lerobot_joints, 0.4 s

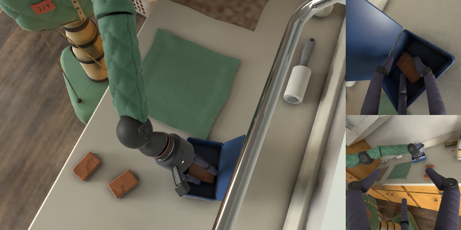R joints 35 19 20 96 62 77 32, 515 -247 296, 35 92 -18, 93 -34 10, 102. L joints -3 80 20 17 109 -53 63, 830 220 38, 45 52 -73, 48 -83 -29, 52. Torso joints 328. Camera 916 115 802, -32 11 -94, 36 93 -2
{"right_j1.pos": 34.9, "right_j2.pos": 19.0, "right_j3.pos": 19.7, "right_j4.pos": 95.8, "right_j5.pos": 61.7, "right_j6.pos": 77.2, "right_j7.pos": 31.7, "right_grip.pos": 100, "left_j1.pos": -2.7, "left_j2.pos": 79.6, "left_j3.pos": 20.4, "left_j4.pos": 17.4, "left_j5.pos": 108.6, "left_j6.pos": -52.7, "left_j7.pos": 63.3, "left_grip.pos": 51, "t1.pos": 328.0}

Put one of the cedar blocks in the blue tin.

{"right_j1.pos": 34.9, "right_j2.pos": 19.0, "right_j3.pos": 19.7, "right_j4.pos": 95.7, "right_j5.pos": 61.7, "right_j6.pos": 77.2, "right_j7.pos": 31.8, "right_grip.pos": 100, "left_j1.pos": -2.6, "left_j2.pos": 79.6, "left_j3.pos": 20.3, "left_j4.pos": 17.5, "left_j5.pos": 109.0, "left_j6.pos": -52.4, "left_j7.pos": 63.0, "left_grip.pos": 66, "t1.pos": 328.0}
